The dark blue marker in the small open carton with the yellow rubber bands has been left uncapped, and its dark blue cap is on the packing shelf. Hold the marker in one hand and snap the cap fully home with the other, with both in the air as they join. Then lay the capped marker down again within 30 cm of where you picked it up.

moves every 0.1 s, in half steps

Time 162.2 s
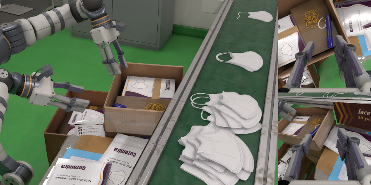C532 R459647475584543534526525407055e407643391 L486644520537591478449500414045e445621590

done
